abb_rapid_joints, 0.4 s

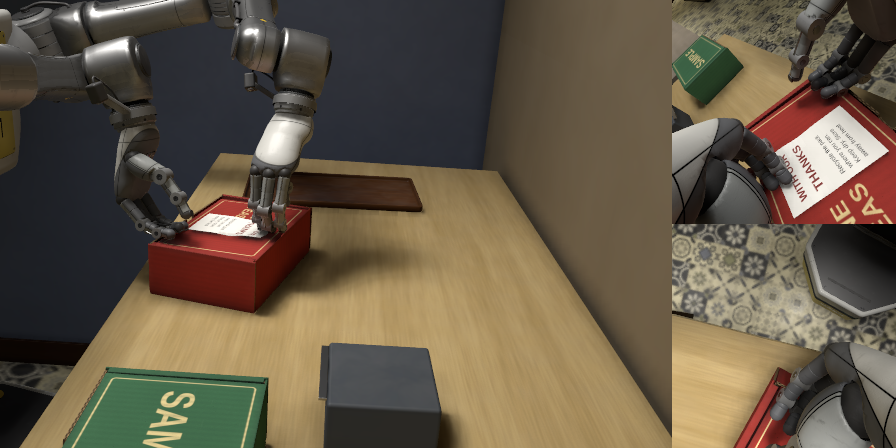R joints 90 48 -80 135 75 -94 -67, 557 -99 108, 84 -16 -52, -52 -1 -85, 18, tips 15 32 134, 25 69 135, 7 63 133, -11 68 131. L joints 102 42 -90 89 119 -57 -29, 657 21 101, 0 22 -98, -1 98 22, 57, tips 12 -13 134, 23 -85 136, 6 -89 135, -11 -89 131. Torso joints 551. Base. Camera 1028 -964 473, -25 90 -35, 96 29 6
T_ROB_R: MoveAbsJ [90.5,47.9,-79.7,135.2,75.1,-93.6,-67.3], vmax, fine, tool0;
T_ROB_R: g_MoveTo 18.3;
T_ROB_R: Set_thumb [15.5,31.9,134.1];
T_ROB_R: Set_index [24.8,69.4,135.1];
T_ROB_R: Set_middle [6.5,63.4,133.4];
T_ROB_R: Set_ring [-11.2,68.3,130.9];
T_ROB_L: MoveAbsJ [101.5,41.6,-90.2,88.8,119.5,-57.3,-29.4], vmax, fine, tool0;
T_ROB_L: g_MoveTo 57.4;
T_ROB_L: Set_thumb [12.5,-13.3,134.1];
T_ROB_L: Set_index [23.5,-85.1,135.8];
T_ROB_L: Set_middle [6.2,-88.6,135.1];
T_ROB_L: Set_ring [-11.4,-89.1,130.9];
Set_torso [550.6];
Set_base [0.0,0.0,0.0];

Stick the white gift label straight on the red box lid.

T_ROB_R: MoveAbsJ [90.1,47.7,-80.4,134.7,74.1,-93.6,-67.4], vmax, fine, tool0;
T_ROB_R: g_MoveTo 23.6;
T_ROB_R: Set_thumb [15.9,31.3,134.4];
T_ROB_R: Set_index [24.8,70.1,134.8];
T_ROB_R: Set_middle [6.2,74.1,136.1];
T_ROB_R: Set_ring [-11.2,70.5,131.3];
T_ROB_L: MoveAbsJ [103.9,45.0,-93.4,100.6,116.5,-52.9,-21.6], vmax, fine, tool0;
T_ROB_L: g_MoveTo 58.0;
T_ROB_L: Set_thumb [12.3,-13.2,134.0];
T_ROB_L: Set_index [25.4,-86.6,135.6];
T_ROB_L: Set_middle [6.5,-88.9,135.3];
T_ROB_L: Set_ring [-11.3,-89.3,130.9];
Set_base [0.0,-0.1,0.0];
